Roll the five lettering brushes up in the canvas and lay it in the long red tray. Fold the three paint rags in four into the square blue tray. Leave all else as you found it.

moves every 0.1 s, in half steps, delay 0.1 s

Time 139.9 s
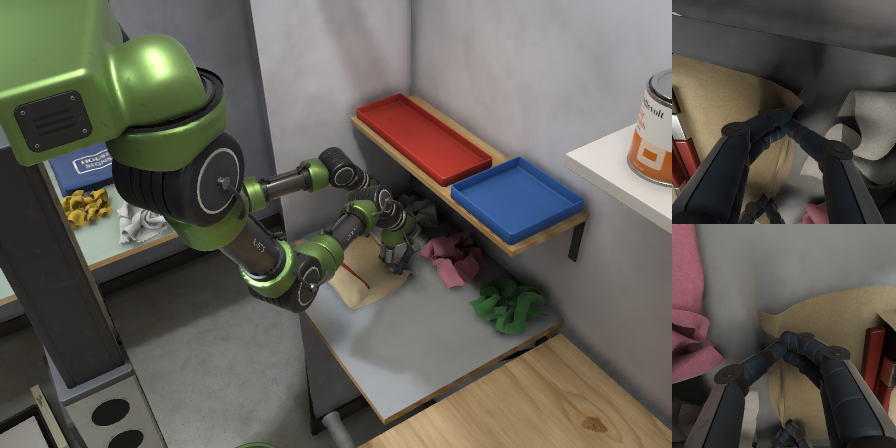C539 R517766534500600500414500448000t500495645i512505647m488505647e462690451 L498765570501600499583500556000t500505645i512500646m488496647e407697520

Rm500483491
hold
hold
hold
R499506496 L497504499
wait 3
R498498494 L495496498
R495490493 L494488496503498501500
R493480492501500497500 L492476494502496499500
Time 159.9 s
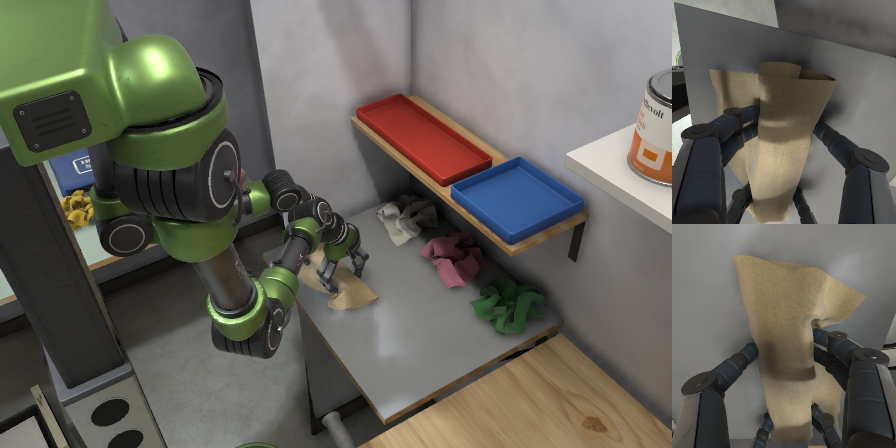C539 R484765524500600500417500444055t500463646i512536647m488536647e447698432 L466765550500600500580500560055t500539646i512467647m488466647e375699503

Ri500494499 Lt500500499i500506499m500506499
Rt500501500i500495500m500495500 Lm500506500
Rt500501500i500495500m500495500 Lt500499500i500505500m500506500
Rt500501500i500495500m500495500 Lt500499500i500505500m500506499
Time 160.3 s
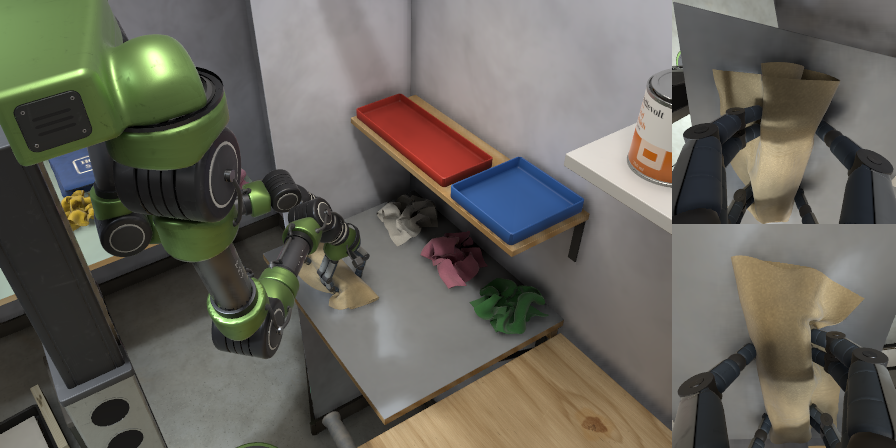C539 R484765524500600500417500444055t500461646i512533647m488533647e447698432 L466765550500600500580500560055t500542645i512470646m488469647e375699503

Rt500500499i500494500m500494500 Lt500499500i500505500m500507499
Lt500499500i500505500
Rt500501500i500494500m500494500 Lt500499500i500506500
Rt500501500i500494499m500494499 Lt500499500m500506499
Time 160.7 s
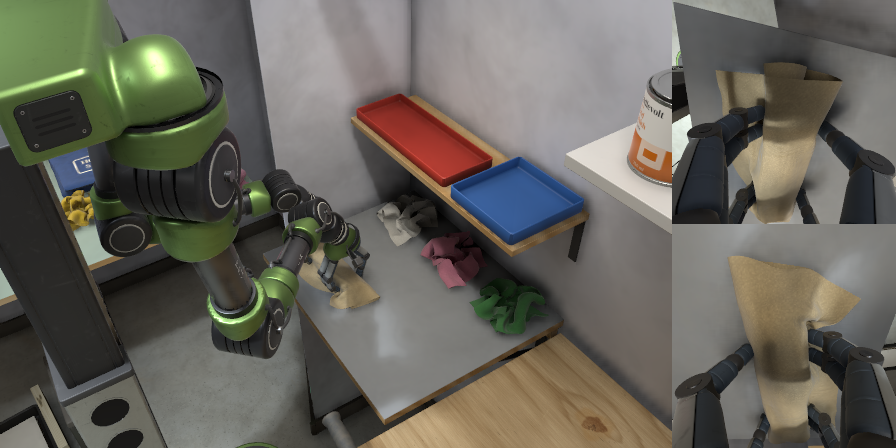C539 R484765524500600500417500444055t500458645i512530647m488530647e447698432 L466765550500600500580500560055t500545645i512473647m488472647e374699503

Rt500501500i500494499m500493499 Lt500499500i500506499m500506499
Rt500501500i500493499m500493499 Lt500499500i500507499m500506499
Rt500501500 Lt500499500m500506499
Rt500501500m500494499 Lt500499500i500506499m500506499
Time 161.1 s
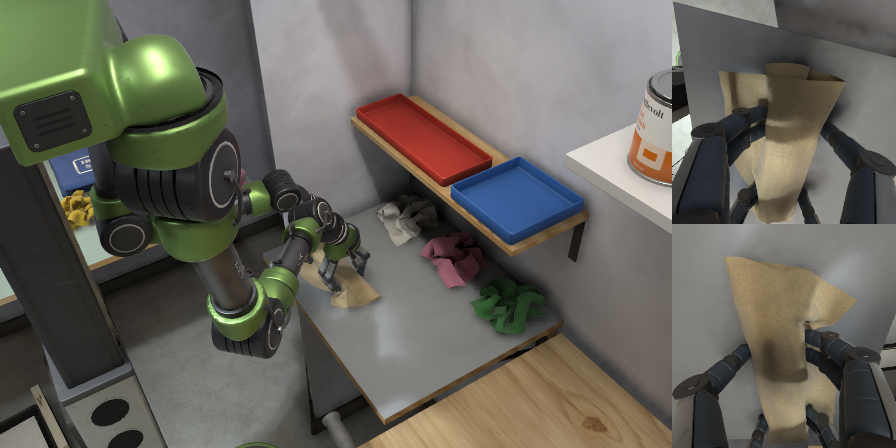C539 R484765524500600500417500444055t500455645i512527647m488527647e447698432 L466765550500600500580500560055t500547645i512476647m488474647e374699503

Rt500501500i500494499m500494499 Lt500499500i500506499m500506499
Rt500501500m500494499 Lt500499500
Rt500501500m500494499 Li500506500m500506500
Rt500501500i500494499m500494499 Lt500499501
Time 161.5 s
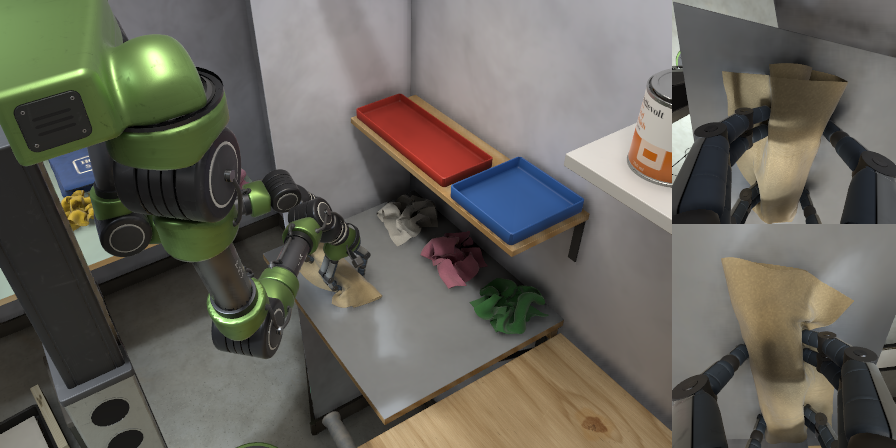C539 R484765524500600500417500444055t500452645i512525647m488524647e447698432 L466765550500600500580500560055t500550645i512478647m488477647e374699503

Ri500495500m500494500 Lt500499500i500506499m500506499
Rt500501501i500495500m500494500 Lt500499500i500507499m500507499
Rt500501500i500494499m500494499 Lt500499500i500507499m500507499
Rt500501500i500493499m500492499 Lt500499500i500507499m500507499
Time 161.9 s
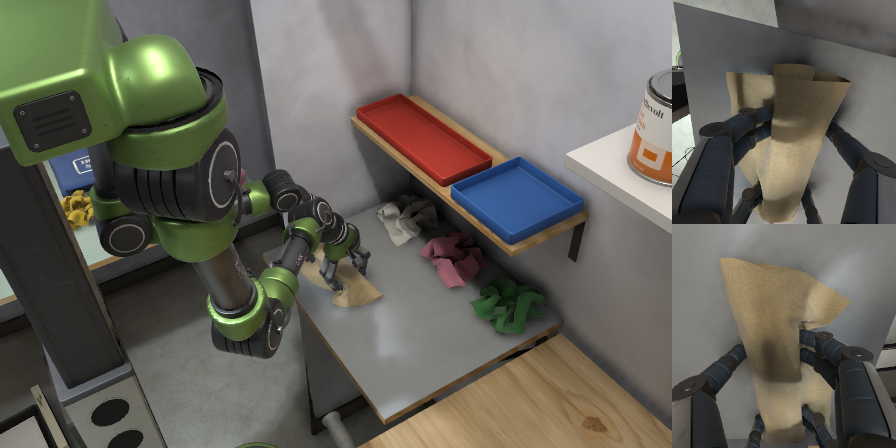C539 R484765524500600500417500444055t500449645i512521647m488521648e447698432 L466765550500600500580500560055t500554645i512482647m488481648e374699503

Rt500501500 Li500507499m500507499
Rt500501500i500494499m500493499 Lt500498500i500507499m500507499
Ri500494499m500492499 Lt500498501i500507499m500507499
Rt500502501i500494500 Li500508499m500508499
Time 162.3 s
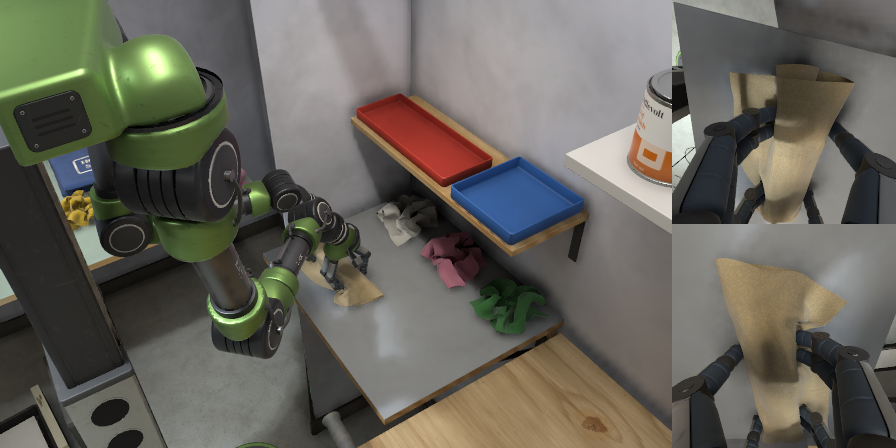C539 R484765524500600500417500444055t500446645i512518647m488518648e447698432 L466765550500600500580500559055t500556645i512485648m488484648e374699503

Rt500502501i500494500m500497499 Li500503499m500503499
Rt500502500i500493499 Lt500492501i500504498m500505498
Rt500501500i500492499 Lt500488501i500507497m500507497
Ri500496499m500497499 Lt500486500i500508496m500509496
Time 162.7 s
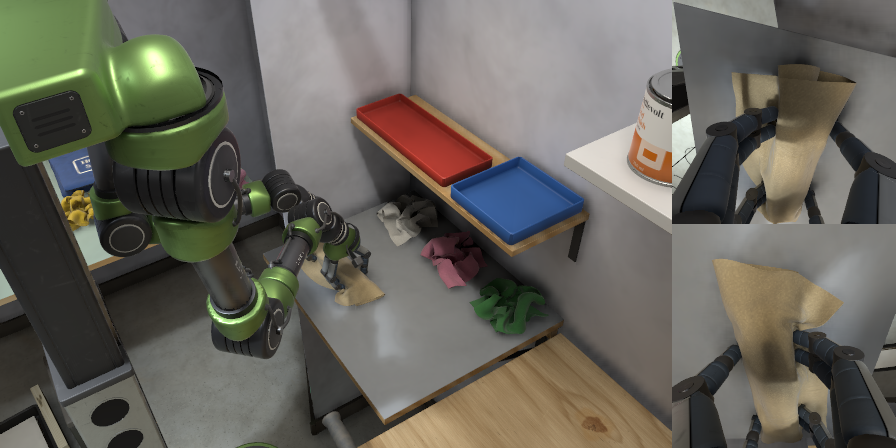C539 R484765524500600500417500444055t500444645i512516648m488516647e447698432 L466765550500600500580500559054t500556645i512486647m488485648e374699503

Rt500506501i500494498m500495499 Lt500487501
Rt500511501i500492497m500493498
Rt500513501i500491496m500492497
hold
Rm500492497
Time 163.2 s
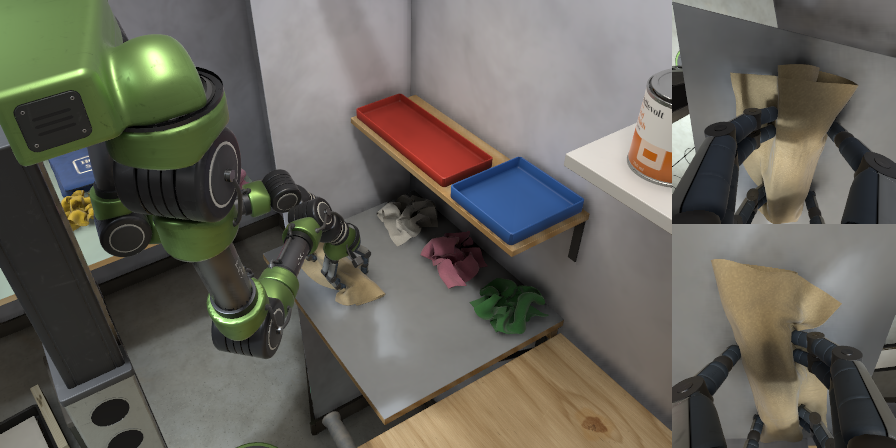C539 R484765524500600500417500444054t500444645i512515648m488515647e447698432 L466765550500600500580500559053t500555645i512486647m488485647e374699503

hold
Lm500508497
Li500508498
hold
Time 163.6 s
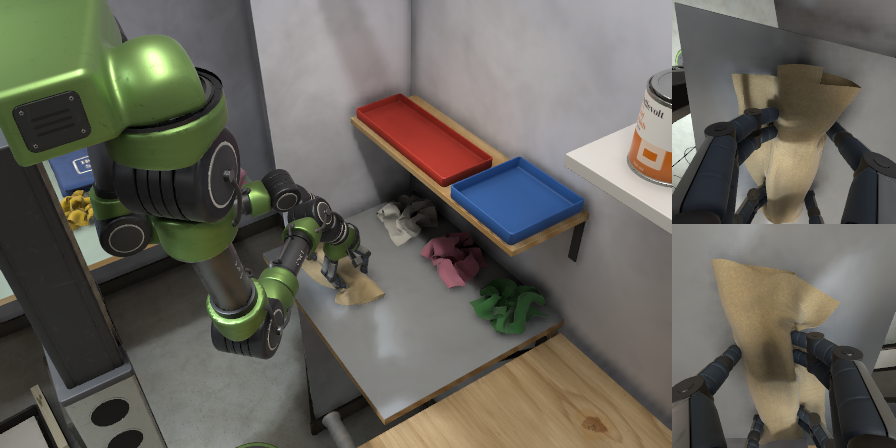C539 R484765524500600500417500444052t500445645i512513646m488514646e447698432 L466765550500600500580500560051t500554645i512486646m488486646e374699503

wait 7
Rt500517500i500489496m500490496 Lt500483500i500511496m500511496
Rt500521500i500487495m500487495 Lt500479500i500514495m500513495
Rt500521500i500486495 Li500514494
Rt500521500m500486495 Lt500479499
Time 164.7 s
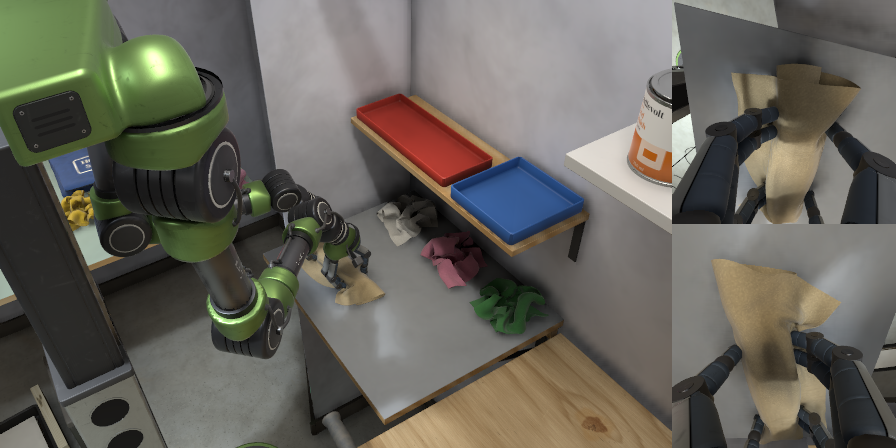C539 R484765524500600500417500444051t500446645i512513646m488514646e447698432 L466765550500600500580500560050t500554645i512487647m488486646e375699503

hold
Lm500514495
Li500515494
Lt500484500i500512496m500512496
Lt500489500i500509497m500508497
Lt500493500i500506498m500506498
hold
Lt500490501i500507498m500507498
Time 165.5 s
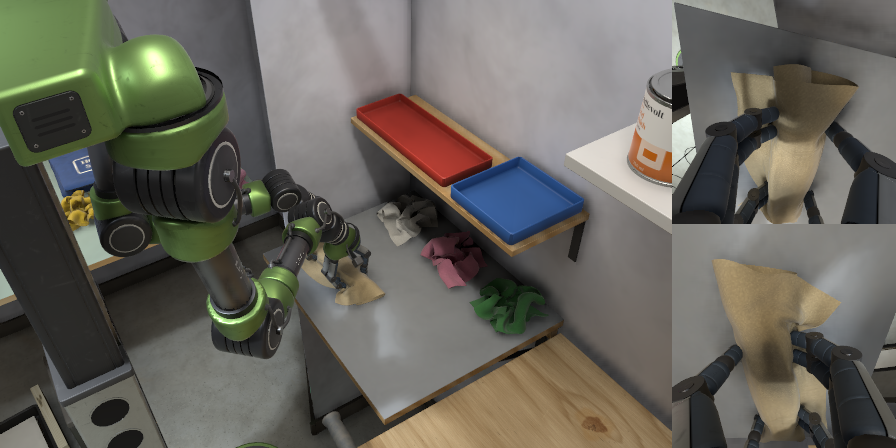C539 R484765524500600500417500444050t500446645i512513647m488513646e447698432 L466765550500600500580500560051t500554645i512487647m488486647e375699503

hold
R499500498 L497500499t500488501i500508497m500508497
R499498498 L497496499
R499494498t500515500i500490496m500491496 L497494499t500486501i500510497m500510497
R499492498t500509501i500493498m500494498 L499492498
R497490497t500507501i500495499m500495499 L499490498t500491501i500506498m500506498
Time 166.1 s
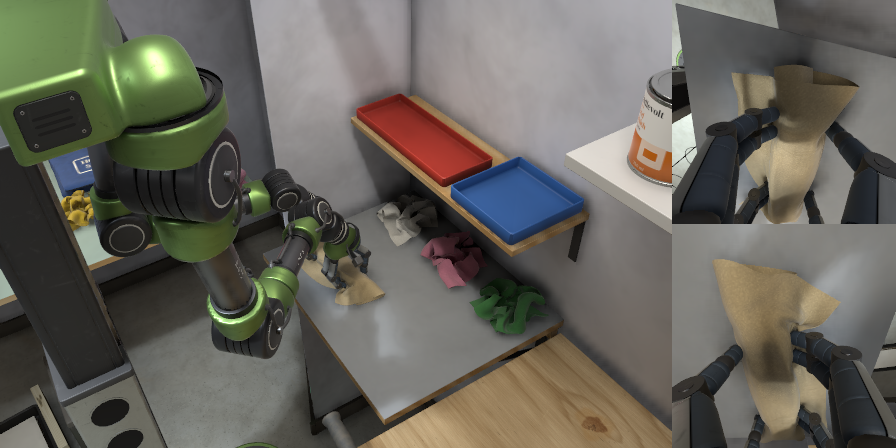C539 R485764525500600500417501444046t500449645i512511646m488512646e447698432 L466764550500600500580500560047t500552645i512489646m488488646e374699503

R497494497t500506500i500495499m500496499 L497494497t500493500i500505499m500504499
R497492499499500503500t500506500i500495499m500496499 L497494499t500493500i500505499m500505499
R499492498t500507500i500494498m500495499 L497492499t500492500i500506499
R499490498t500509500i500493498m500494499 L499490498t500491500i500507498m500507498
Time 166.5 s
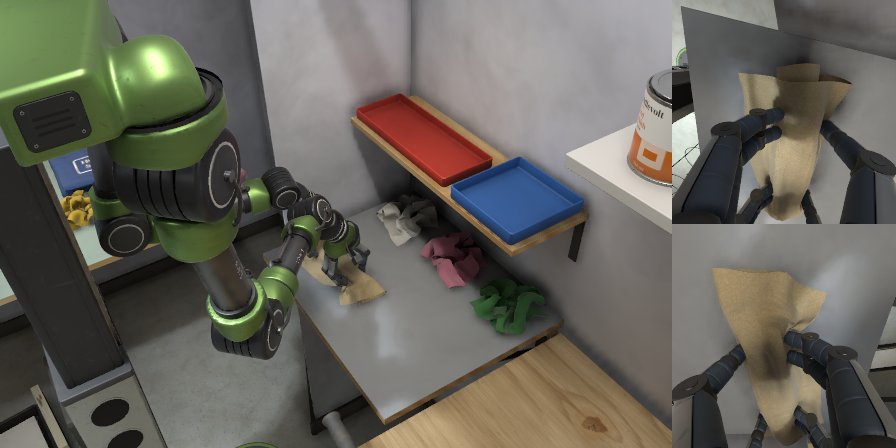C539 R484763525500600500417500444039t500452646i512508646m488508645e447698432 L466763550500600500580500559039t500548646i512492646m488492646e374699503

R499490496t500510500i500493498m500494499 L499490498t500489499i500507497
R499492496t500511500i500492498m500493498 L499492498t500488499i500508497m500507497
Rt500511499i500492498m500493498 Lt500489499i500508498m500508498
Rt500510498i500491498m500491498 L499496498t500490499i500509498m500509498
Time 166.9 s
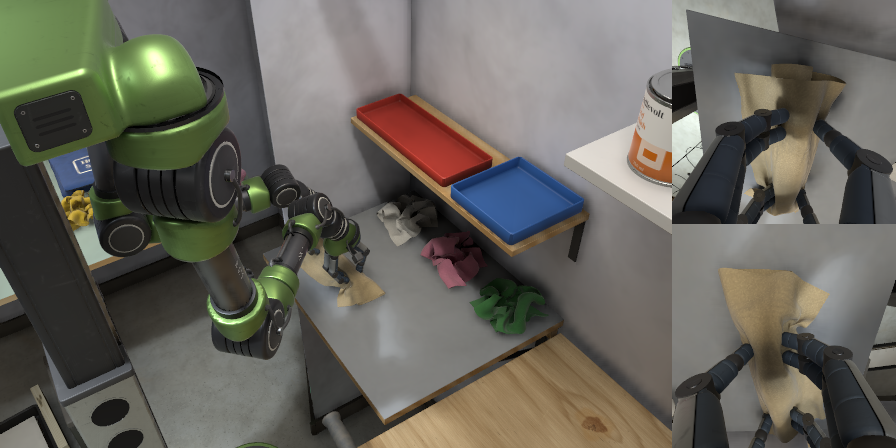C539 R484762524500600500417500444021t500463645i512500644m488501644e447698431 L466762550500600500580500560020t500536645i512500644m488499643e374699503

Rt500510498i500491498m500491498 Lt500490498i500509498m500509498
Rt500511498i500491497m500491498 Lt500489498i500509498m500509498
Rt500510498i500493498m500493498 Lt500490498i500506498m500507498
Rt500511498 Lt500489498i500507497m500507497
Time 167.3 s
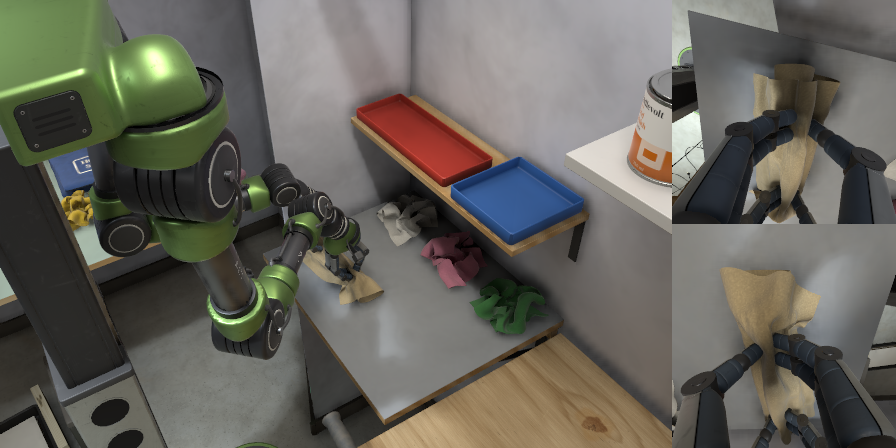C539 R484761524500600500417500444010t500468644i512494643m488495644e447698431 L466761550500600500580500560009t500531644i512505644m488505644e374699503

Rt500512498i500494497m500493497 Lt500487497i500507496m500508496
Rt500513497i500493496m500492496
Rt500508499i500496498m500495498 Lt500493499i500503498m500504498
Rt500506499i500497498m500497498 Lt500499501i500500501m500499501
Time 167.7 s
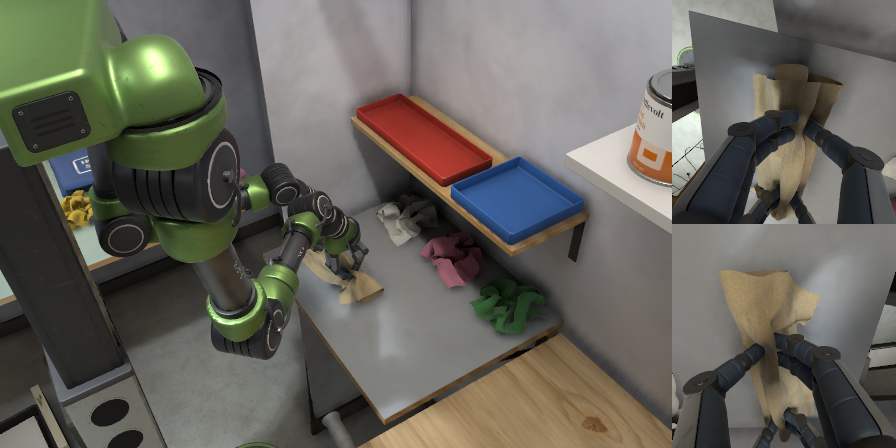C539 R484761525500600500417500444006t500471644i512494643m488494644e447698431 L466761550501600500580499560003t500527643i512507643m488508643e374699503

Rt500501500i500501500m500501500 Lt500503501i500497501m500497502
Rt500499501i500502501m500502501 Li500498501
Rt500500501i500501501m500501501 Lt500502501
Rt500502500i500499500m500499500
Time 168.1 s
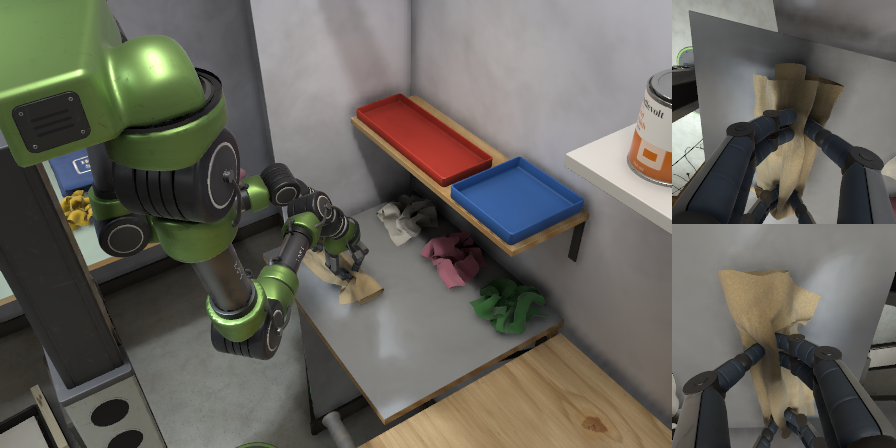C539 R484761524500600500417500444011t500469645i512496645m488496645e447698431 L466761550501600500580499560007t500529644i512504644m488505645e374699503

Rt500504499i500498499m500497499
Rt500505499i500497498m500497498
Rt500506499i500496498m500496498
Rt500507499m500495497
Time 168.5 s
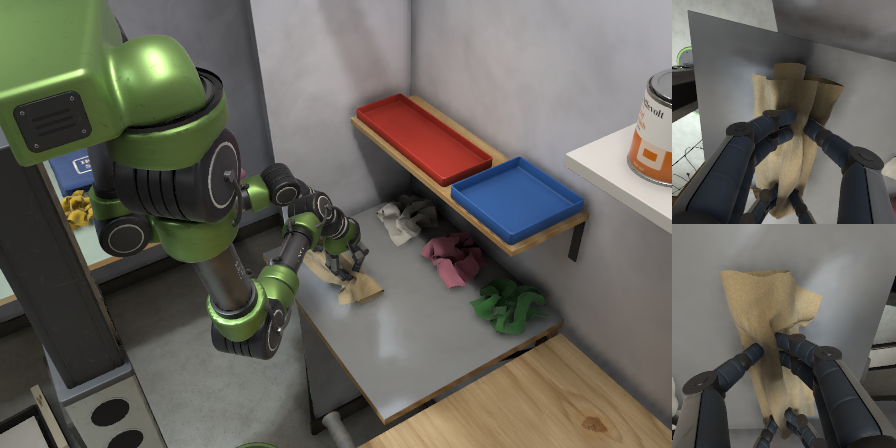C539 R484761524500600500417500444010t500469644i512496644m488496645e447698431 L466761550501600500580499560008t500529644i512504644m488504645e374699503

Ri500496498
Rt500508498i500495498m500495497
Rt500509498i500495497m500494497
Rt500509498i500494497
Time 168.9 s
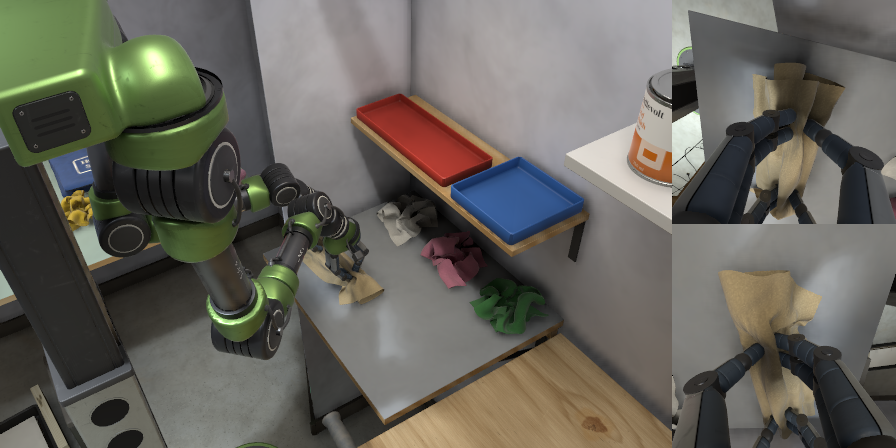C539 R484761524500600500417500444008t500470644i512495644m488495644e447698431 L466761550501600500580499560007t500529644i512504644m488504645e374699503

Rt500510498m500494497
Ri500494497m500494497 Lt500499500i500501500
Rt500509498 Lm500502499
Rt500504499i500498499m500498499 Lt500498500i500502499
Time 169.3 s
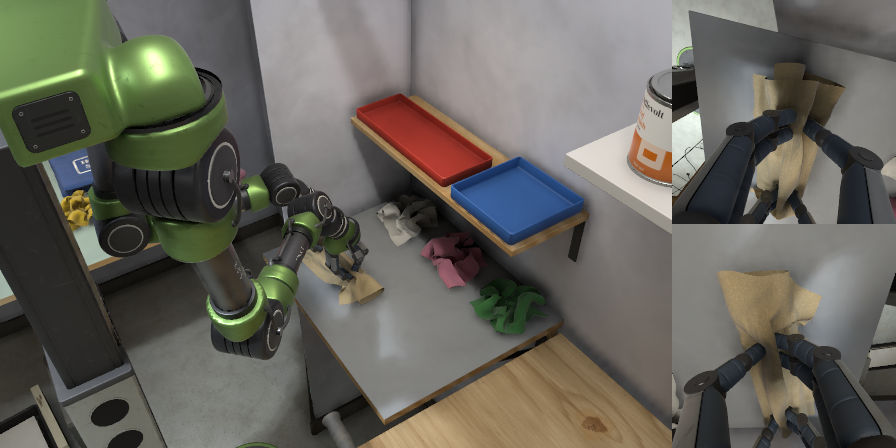C539 R484761524500600500417500444006t500471644i512494644m488494644e447698431 L466761550501600500580499560007t500528644i512505645m488504645e374699503

Rt500499501i500501501m500501501 Lt500497500i500502499m500503499
Li500502498m500504498
Li500501499m500503498
Lt500502500i500498501m500500499
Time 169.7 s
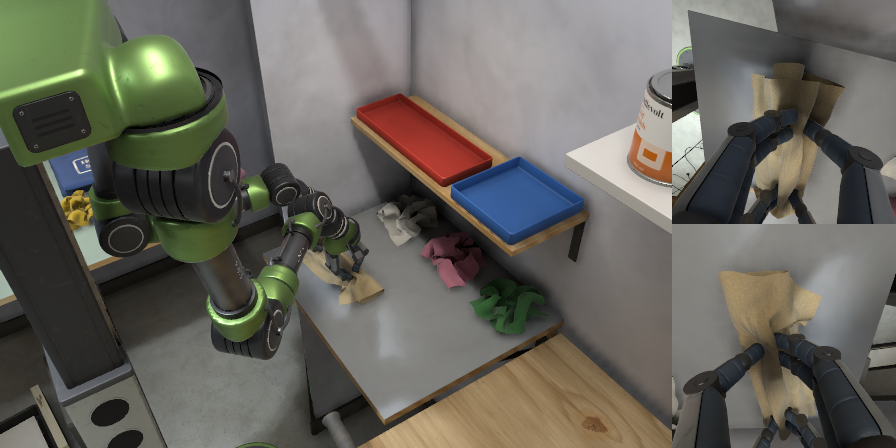C539 R484761524500600500417500444010t500469645i512496645m488496645e447698431 L466761550501600500580499559006t500528644i512507643m488504645e374699503

hold
Lt500501500
Rt500503499i500499499m500499499 Lm500500501
Rt500504499i500498499m500498499
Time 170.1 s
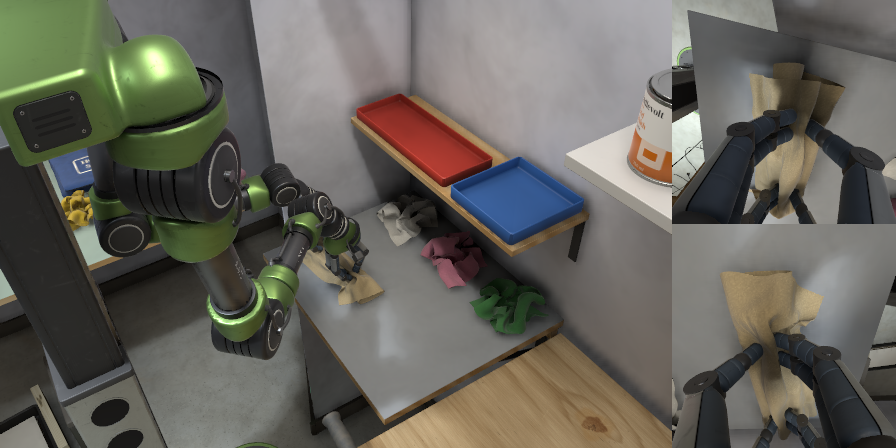C539 R484761524500600500417500444011t500468645i512496645m488496645e447698431 L466761550501600500580499560008t500529644i512505644m488504644e374699503

Rt500505499
Rt500504499
Rt500501500i500500499m500499500 Lt500499500i500501500m500501499
Lt500498500m500502498
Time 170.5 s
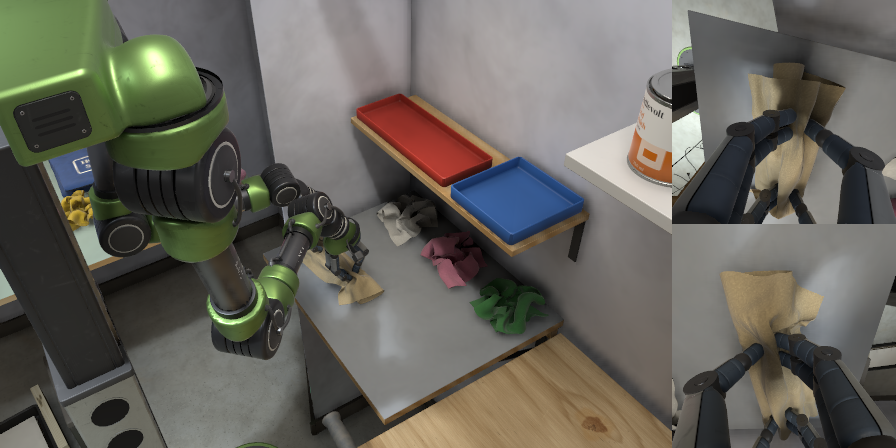C539 R484761524500600500417500444010t500469645i512496645m488496645e447698431 L466761550501600500580499560008t500529644i512505644m488504645e374699503

Lt500497500i500502499m500503498
Rt500503500i500499500m500498499 Lt500496500i500502499
Rt500504499i500498499 Lt500498500m500501500
R497500499t500505499i500497499m500497498 L497502497t500501501i500499501m500499501
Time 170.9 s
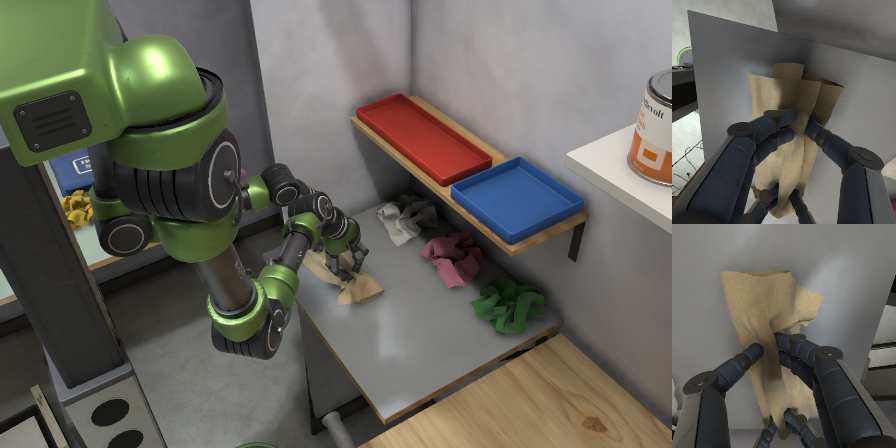C539 R484761524500600500417500444010t500469645i512496644m488497645e447698431 L466761550501600500580499560006t500528644i512506644m488505644e374699503

R497498499t500505499m500496498 L497500497
R497496499m500497498 L497498499i500499500
R499496498t500504499 L497496499t500499500
R499496498t500504499 L497496499i500501499m500501499
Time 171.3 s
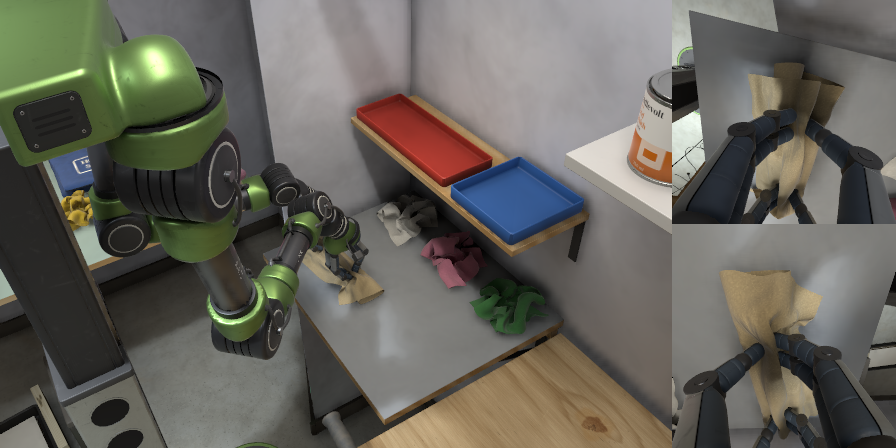C539 R484761525500600500417500444008t500471644i512495644m488495644e447698431 L466761550500600500580500560007t500529645i512505645m488505645e374699503

R499494498t500504499i500498499m500498499 L497494499t500497499i500502499m500502499
Rt500505499i500497498m500497498 Lt500497499
Rt500505499i500497498 Lt500496499i500502499m500502499
Rt500505499i500497498m500497498 Lt500496499i500502499m500502499
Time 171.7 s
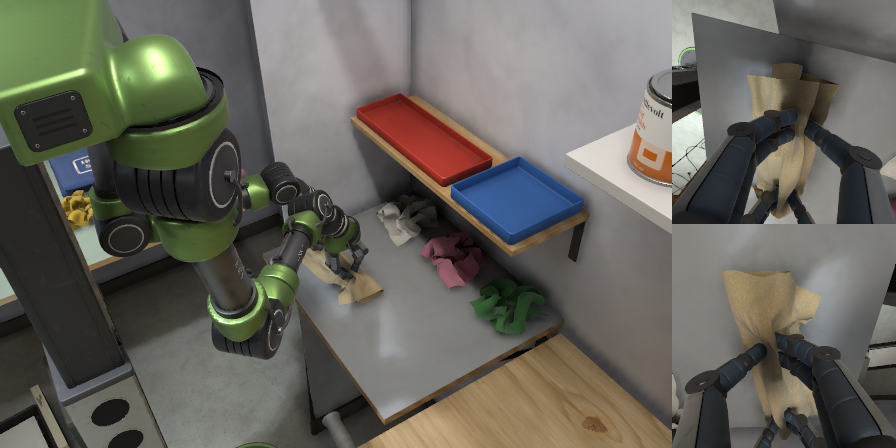C539 R484760524499600500417499444003t500474643i512493643m488493643e447698431 L466760550500600500580500560003t500526644i512506644m488506644e374699502

Rt500505499i500497499m500497499 Lt500496499i500502498m500503498
Rt500505499i500497499m500497499 Lt500496499i500503498
Rt500506498m500496498 Lt500496499m500503499
Rt500507498i500496498 Lt500496499i500502499m500503499
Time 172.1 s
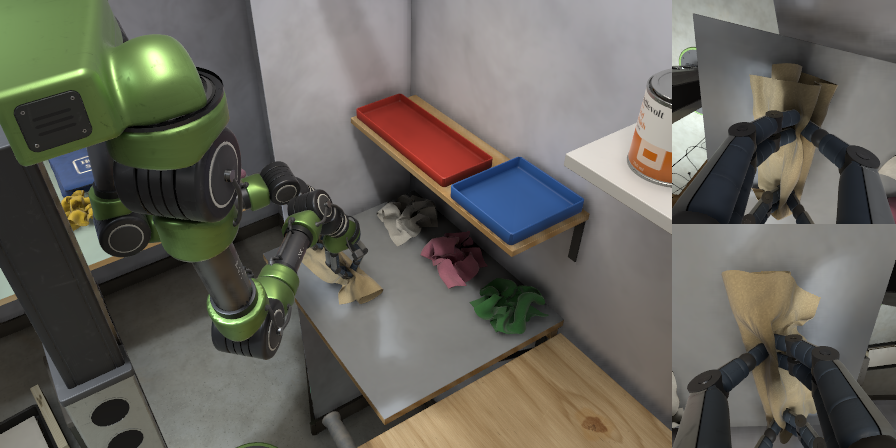C539 R484760524499600500417500444000t500476643i512492643m488492643e447698431 L466760550500600500580500560000t500523643i512509642m488508643e374699502

Rt500506499i500497498 Lt500495499i500502499m500503498
Rt500501500i500499500m500499500 Lt500494499i500503499m500504498
Rt500496502i500503502m500503502 Lt500494498
Rt500495501i500504502m500504502 Lt500493498i500504498m500504497
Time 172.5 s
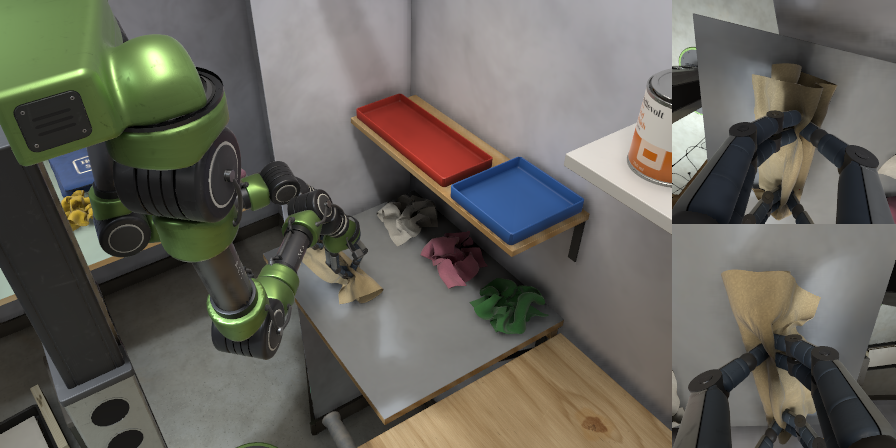C539 R484760525500600500417500444000t500476643i512492643m488492643e447698431 L466760550500600500580500560000t500522643i512509642m488508643e374699502

Rt500497501i500503501m500503501 Lt500492497m500505496
Ri500501500m500501500 Lt500491497i500505497m500505497
Rt500502499i500499499m500499499 Lm500506497
Rt500503499i500498499m500498499 Lt500490497i500506496
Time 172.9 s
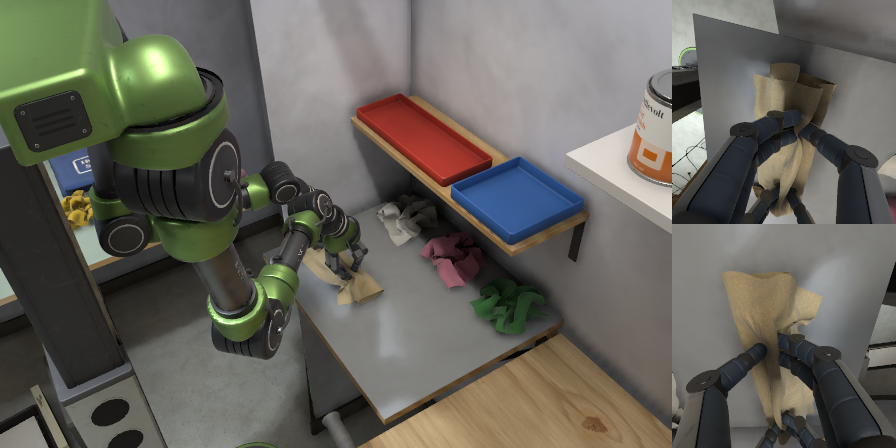C539 R484760524499600500417499444006t500472644i512495644m488495644e447698431 L466760550500600500580500560000t500522643i512509642m488509642e374699502

Rt500503499i500498499m500498499 Lt500489496i500507496m500507496
Rt500503499i500498499m500498499
Rt500503499i500498499m500498499 Lt500488495i500507495m500508495
Rt500504500i500497499m500497499
